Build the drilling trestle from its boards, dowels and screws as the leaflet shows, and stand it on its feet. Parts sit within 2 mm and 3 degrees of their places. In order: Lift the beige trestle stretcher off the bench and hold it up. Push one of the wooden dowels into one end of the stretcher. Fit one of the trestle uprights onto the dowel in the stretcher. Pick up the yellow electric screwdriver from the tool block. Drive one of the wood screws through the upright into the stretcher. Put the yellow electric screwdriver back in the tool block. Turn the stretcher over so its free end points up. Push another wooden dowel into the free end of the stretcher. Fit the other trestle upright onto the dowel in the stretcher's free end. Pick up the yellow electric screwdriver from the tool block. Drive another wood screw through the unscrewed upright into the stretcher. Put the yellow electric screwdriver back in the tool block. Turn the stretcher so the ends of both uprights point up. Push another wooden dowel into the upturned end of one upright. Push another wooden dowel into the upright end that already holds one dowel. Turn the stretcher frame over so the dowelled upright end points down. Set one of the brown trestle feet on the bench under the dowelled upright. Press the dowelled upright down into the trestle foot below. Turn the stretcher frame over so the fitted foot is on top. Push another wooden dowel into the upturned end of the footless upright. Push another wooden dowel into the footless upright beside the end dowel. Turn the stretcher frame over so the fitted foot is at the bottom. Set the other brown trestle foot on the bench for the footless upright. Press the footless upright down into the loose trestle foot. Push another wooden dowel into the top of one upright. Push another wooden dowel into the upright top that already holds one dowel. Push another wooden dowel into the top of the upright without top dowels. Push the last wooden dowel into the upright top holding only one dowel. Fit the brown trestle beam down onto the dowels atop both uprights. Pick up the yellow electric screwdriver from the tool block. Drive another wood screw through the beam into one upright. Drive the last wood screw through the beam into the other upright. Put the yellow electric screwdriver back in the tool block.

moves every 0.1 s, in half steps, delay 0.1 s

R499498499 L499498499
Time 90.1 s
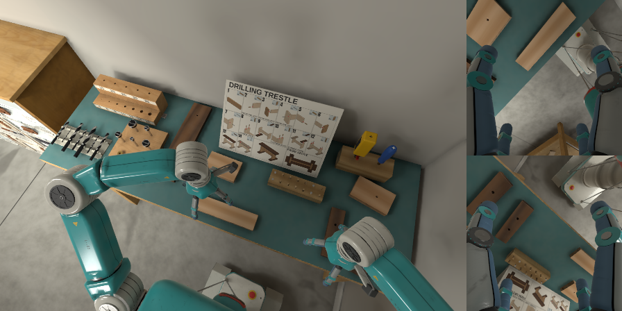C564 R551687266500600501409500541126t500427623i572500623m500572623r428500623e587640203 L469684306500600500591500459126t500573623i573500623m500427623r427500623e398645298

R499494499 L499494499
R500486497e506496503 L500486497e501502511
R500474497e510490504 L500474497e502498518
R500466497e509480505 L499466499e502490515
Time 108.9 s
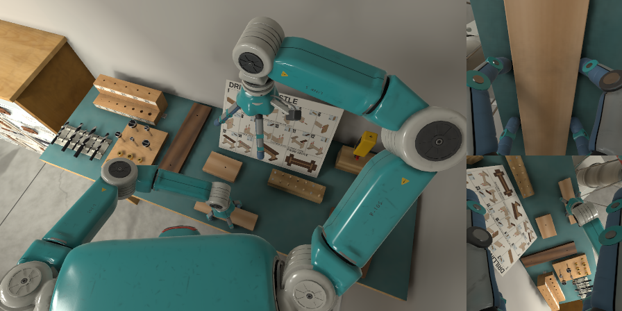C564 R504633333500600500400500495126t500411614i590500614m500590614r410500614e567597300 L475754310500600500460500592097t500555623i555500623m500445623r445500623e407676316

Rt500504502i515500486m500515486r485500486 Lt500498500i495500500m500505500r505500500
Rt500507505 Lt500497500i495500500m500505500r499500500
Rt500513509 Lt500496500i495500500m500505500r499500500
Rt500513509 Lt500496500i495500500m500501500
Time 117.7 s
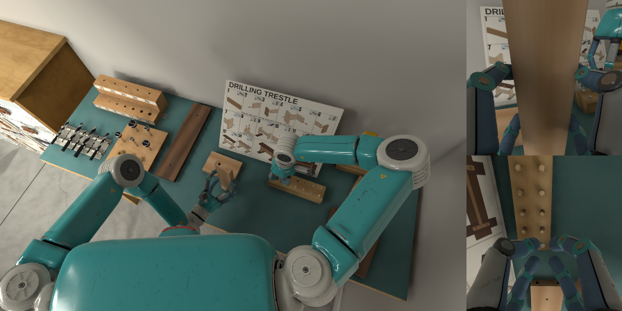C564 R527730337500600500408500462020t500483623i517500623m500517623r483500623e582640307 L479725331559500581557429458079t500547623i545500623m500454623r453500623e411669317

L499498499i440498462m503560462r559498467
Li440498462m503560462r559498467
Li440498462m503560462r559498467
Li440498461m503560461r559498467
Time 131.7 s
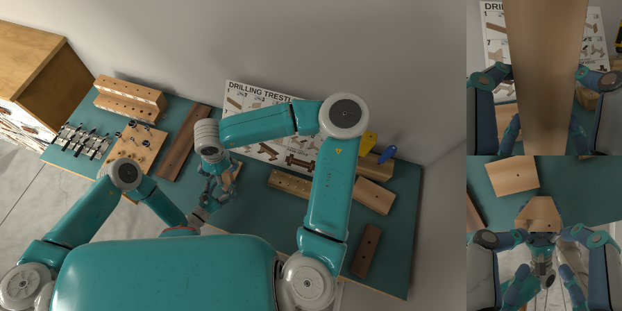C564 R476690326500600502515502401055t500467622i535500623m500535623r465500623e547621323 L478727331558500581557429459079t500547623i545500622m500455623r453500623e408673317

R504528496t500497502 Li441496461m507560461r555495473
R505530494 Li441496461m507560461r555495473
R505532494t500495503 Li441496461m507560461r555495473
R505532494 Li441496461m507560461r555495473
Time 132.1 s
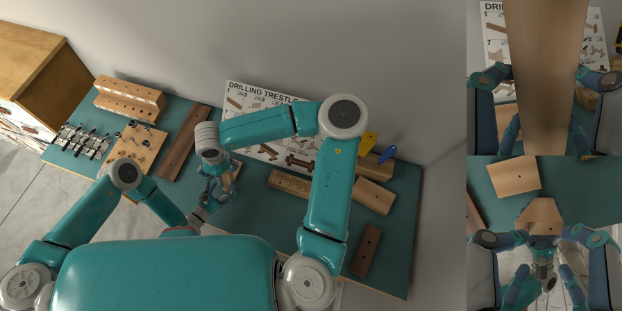C564 R476691326499600504515504401054t500468621i535500623m500535623r465500623e547621324 L478727331558499581557429459079t500547623i545500622m500455623r453500623e408673317

Rt500494504 Li441496461m507560461r554495473
Rt500493504 Li441496461m507560461r554495473
R505528494 Li441496461m507560461r554495473
Rt500492504 Lt500457485i441496462m507560461r554495474
Rt500491504 Li441496462m507560461r554495474
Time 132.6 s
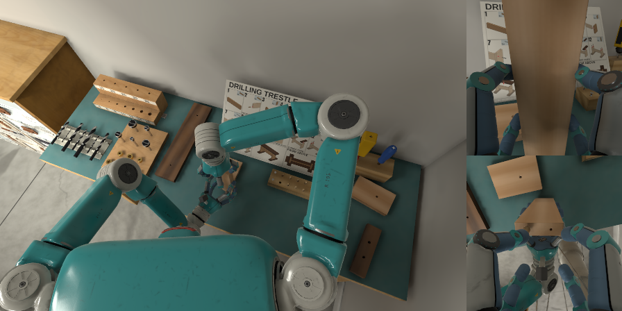C564 R476692326499600505515505401054t500468622i535500623m500535623r465500623e547622324 L478727331558499581557429459079t500547623i545500622m500455623r452500623e408673317

R505532494 Li441496462m507560461r554495474
R505534494t500490504 Li441496462m507560461r554495474
R504534496 Li441496462m507560461r554495474
R506536497 Li441496462m507560461r554495474
R506536497t500489504 Li441496462m507560461r554495474
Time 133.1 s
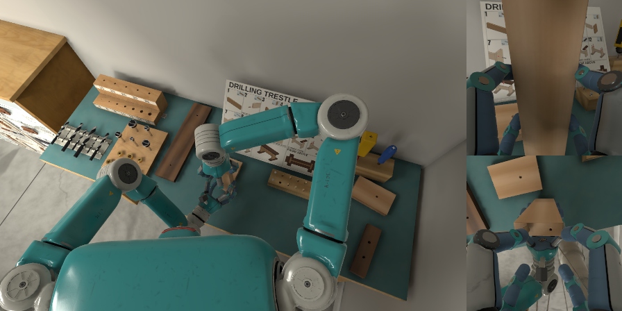C564 R476692326499600505515505401054t500468622i535500623m500535623r465500623e547622324 L478727331558499581557429459079t500547623i545500622m500455623r452500623e408673317

R505536494t500488505 Li441496462m507560461r554495474
Li441496462m507560461r554495474
Rt500488505 Li441496462m507560461r554495474
Rt500488504 Li441496462m507560461r554495474
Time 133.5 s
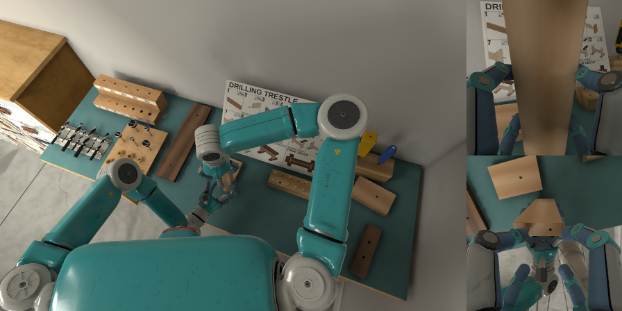C564 R476692326499600506515506401055t500467623i535500623m500535623r465500623e547622324 L478727331558499581557429459079t500547623i545500622m500455623r452500623e408673317

Li441496462m507560461r554495474
R506530497t500483502i505500500m500505500r495500499 Li441496462m507560461r554495474
R506508497t500473500i513500500m500513500r487500500 Li441496462m507560461r554495474
R503492497t500462497i521500500m500521500r479500500 Lt500458485i441496462m507560461r554495474
R500484500t500462494i526500500m500526500r474500500 Li441496462m507560461r554495474
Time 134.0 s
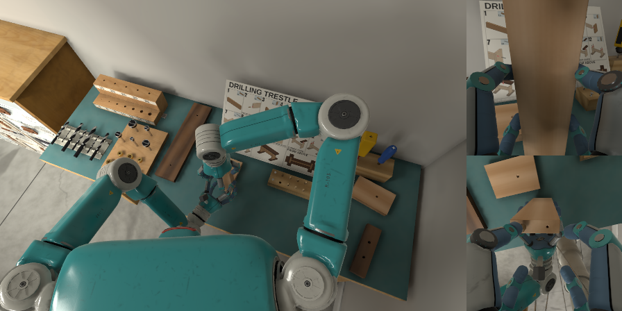C564 R477692325500600502515502401088t500443624i545500623m500545623r455500624e547622324 L478727331559500581557429459079t500547623i545500622m500455623r452500623e408673317

R500476497t500480497i529500499m500528499r472500499 Li441496462m507560461r554494474
R500464497t500487496i529500494m500529494r471500494 Li441496462m507560461r554494474
R500454503t500493497i521500494 Li441496462m507560461r554494474
R498448514500498500500 Li441496462m507560461r554494474
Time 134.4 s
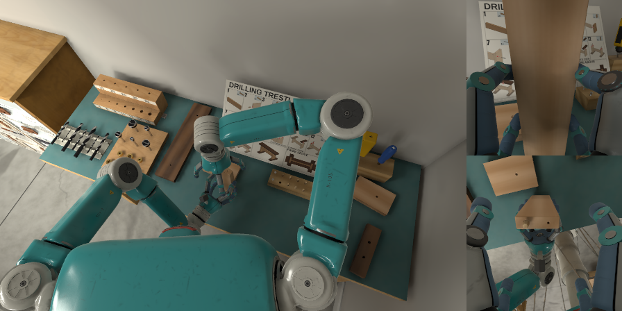C564 R477685326500600500515500401126t500420619i577500620m500577620r423500620e548619322 L478727331558500581557429459079t500547623i545500622m500455623r452500623e408673317

R494448530500496500500r495500497 Li441496462m507560461r554494474
R493460553500494500500t500500499 Li441496462m507560461r554494474
R489474574500494500500t500501500e480496504 Li441496462m507560461r554494474
R487488591500494500500e469506510 Li441496462m507560461r554494474
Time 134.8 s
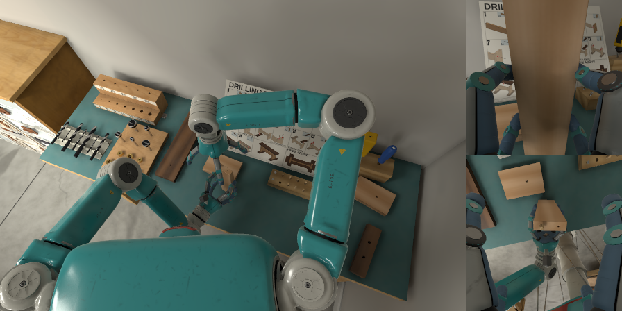C564 R475676337500600500519500402126t500417617i582500618m500581618r418500618e546617322 L478727331558500581557429459079t500547623i545500622m500455623r452500623e408673317

R485498597500494500500e464520516 Li441496462m508560461r554494474
R487508588500494500500 Li441496462m508560461r554494474
R489518574503494500500 Li441496461m508560461r554494474
R492532550503496500500 Li441496461m508560461r554494474
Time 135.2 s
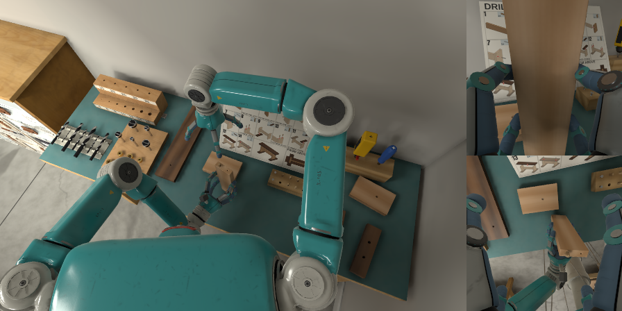C564 R472678357500600499524499403126t500418618i582500618m500581618r418500618e538621326 L478727331558500581557429459079t500547623i545500622m500455623r452500623e408673317

R497544527501496501500 Li441496461m508560461r554494474
R499554510500496500500 Li441496461m508560461r554494474
R500558500 Li441496461m508560461r554494474
R500556497501496501500 Li441496461m508560461r554494474
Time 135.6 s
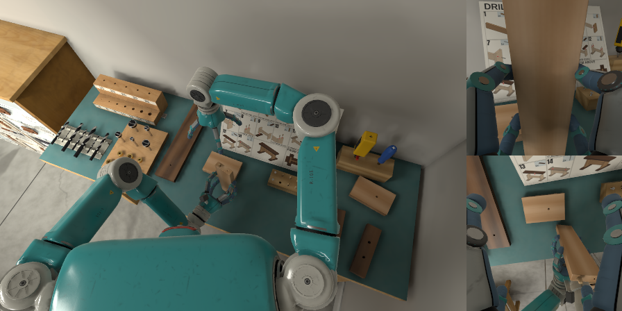C564 R472690361500600499526499403126t500418618i582500618m500581618r418500618e535628328 L478727331558500581557429459079t500547623i545500622m500455623r452500623e408673317

R500554497501496501500 Li441496461m508560461r554494474
R500558497500496500500 Li441496461m508560461r554494474
R500568497500496500500 Li441496461m508560461r554494474
R500582497500496500500 Li441496461m508560461r554494474
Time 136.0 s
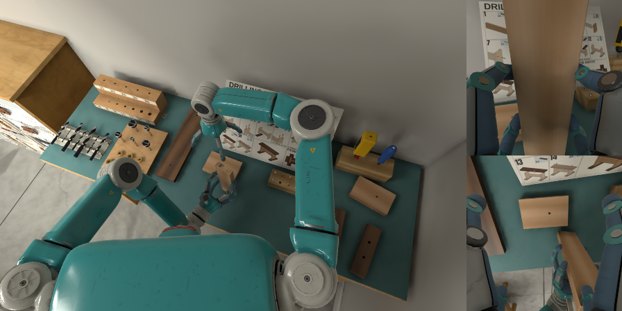C564 R472702361500600499529499404126t500418618i582500618m500581618r418500618e535634329 L478727331558500581557429459079t500547623i545500622m500455623r452500623e408673317

R500592497500494500500 Li441496461m508560461r554494474
R500598497501494501500 Li441496461m508560461r554494474
R501598499503494500500 Li441496461m508560461r554494474
R500588497 Li441496461m508560461r554494474
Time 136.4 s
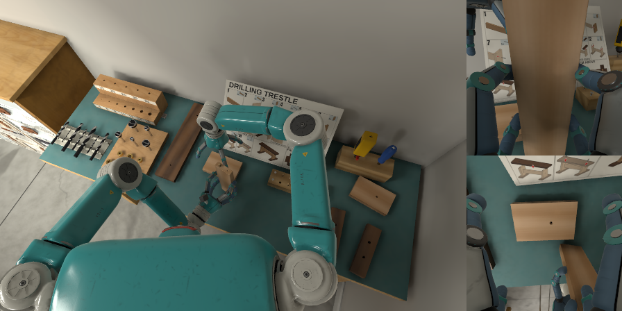C564 R472726361500600500533500406126t500418618i582500618m500582618r418500618e533648330 L478727331558500581557429459079t500547623i545500622m500455623r452500623e408673317

R500572497500496500500 Li441496461m508560461r554494474
R501548499 Li441496461m508560461r554494474
R501528499500498500500 Li441496461m508560461r554494474
R500510497 Li441496461m508560461r554494474
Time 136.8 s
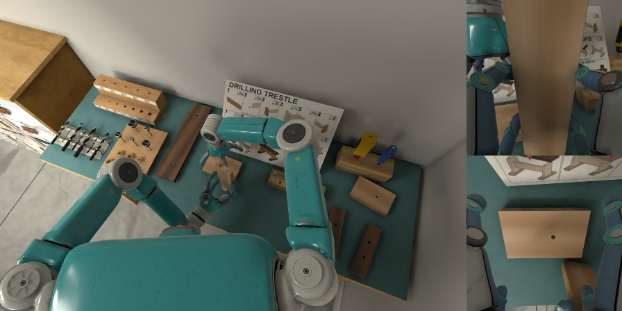C564 R472738361500600499535499406126t500418618i582500618m500582618r418500618e531656329 L478727331558500581557429459079t500547623i545500622m500455623r452500623e408673317

R499500499 Li441496461m508560461r554494474
Li441496461m508560461r554494474
Li441495461m508560461r554494474
R500500497 Li441495461m508560461r554494474
R498510493501500501500 Li441495461m508560461r554494474
R497524489 Li441495461m508560461r554494474
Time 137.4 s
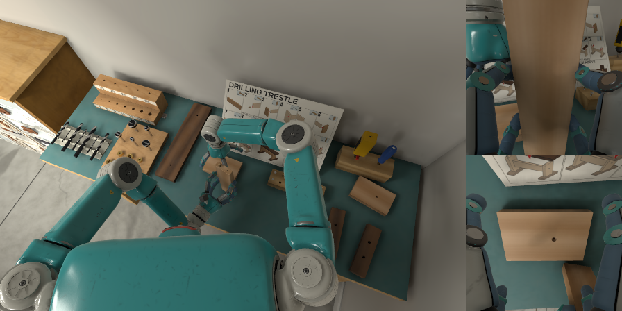C564 R472739360500600500536500407126t500418618i582500618m500582618r418500618e531657329 L478727331558500581557429459079t500547623i545500622m500455623r452500623e408673317

R495538487 Li441495461m508560461r554494474
R497546489 Li441495461m508560461r554494474
R498544493 Li441495461m508560461r554494474
R500536497 Li441495461m508560461r554494474
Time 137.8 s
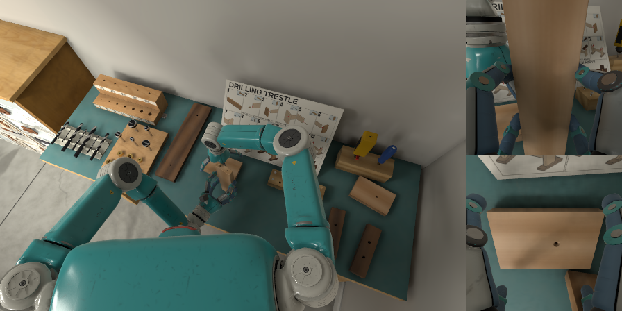C564 R471748358500600500536500407126t500418618i582500618m500582618r418500618e528663328 L478727331558500581557429459079t500547623i545500622m500455623r452500623e408673317

R500524497 Li441495461m508560461r554494474
R500514497 Li441495461m508560461r554494474
R501504499 Li441495461m508560461r554494474
Li441495461m508560461r554494474
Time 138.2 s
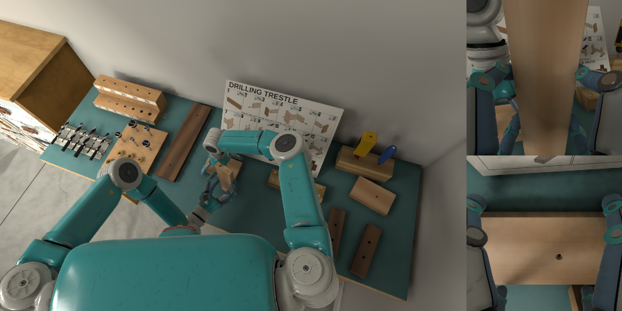C564 R471753358500600500535500407126t500418618i582500618m500582618r418500618e527666328 L478727331558500581557429459079t500547623i545500622m500455623r452500623e408673317

Li441495461m508560461r554494474
Li441495461m508560461r554494474
Rt500505503i493500504m500495503r504500503 Li441495461m508560461r554494474
Li441495461m508560461r554494474
Rt500505503i493500504r505500503 Li441495461m508560461r554494474
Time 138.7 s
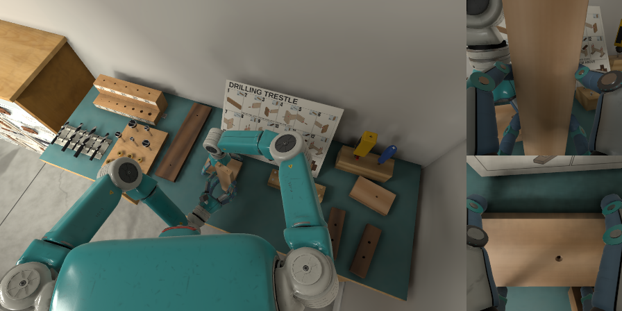C564 R471753358500600500536500407126t500420619i580500619m500580619r419500618e527666328 L478727331558500581557429459079t500547623i545500622m500455623r452500623e408673317

Rt500503502i494500503m500496503r506500503 Li441495461m508560461r554494474
Rt500503502i494500502m500496503r506500504 Li441495461m508560461r554494474
Ri494500501m500495502r505500502 Li441495462m508560461r554494474
Rt500503502m500493502r505500502 Li441495462m508560461r554494474
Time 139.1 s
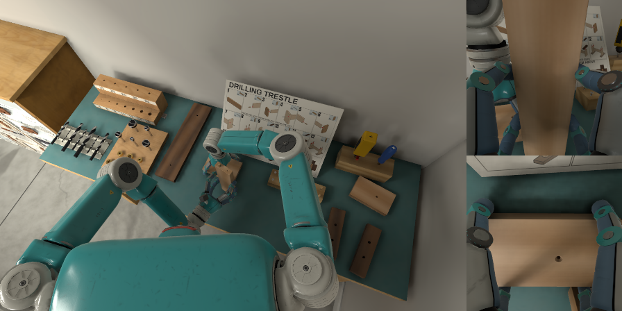C564 R471753358500600500536500407126t500424622i573500623m500575622r425500622e527666328 L478727331558500581557429459079t500547623i545500622m500455623r452500623e408673317

Rt500504501i500500501m500497500r507500500 Li441495462m508560461r554494474
Rt500505501i501500501m500501500r502500501 Li441495462m508560461r554494474
Rt500513504i476500505m500478506r520500505 Li441495462m508560461r554494474
Rt500534505i442500498m500444501r552500501 Li441495462m508560461r554494474
R500498497t500554500i419500480m500418484r579500484 Li441495462m508560461r554494474
Rt500556497i420500476m500416479r582500479 Li441495462m508560461r554494474
